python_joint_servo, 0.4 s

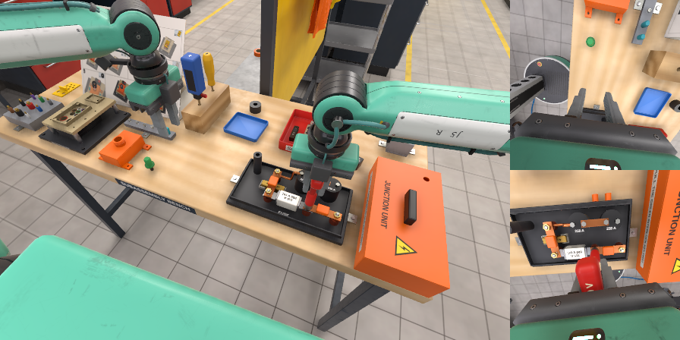R joints 94 19 -92 113 -87 88 -89, 455 7 119, 0 -1 -100, 4 -100 1, 21. L joints 123 68 -119 119 102 -86 -47, 482 355 170, -1 0 -100, 100 -7 0, 34. Torso joints 656. Base. Camera 128 26 542, 60 21 -77, 32 -95 0
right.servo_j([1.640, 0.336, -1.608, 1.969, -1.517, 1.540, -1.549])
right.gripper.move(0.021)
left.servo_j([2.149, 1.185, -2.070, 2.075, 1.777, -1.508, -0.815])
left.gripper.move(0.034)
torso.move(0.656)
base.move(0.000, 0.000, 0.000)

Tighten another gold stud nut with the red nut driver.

right.servo_j([1.653, 0.339, -1.621, 1.972, -1.511, 1.515, -0.611])
right.gripper.move(0.000)
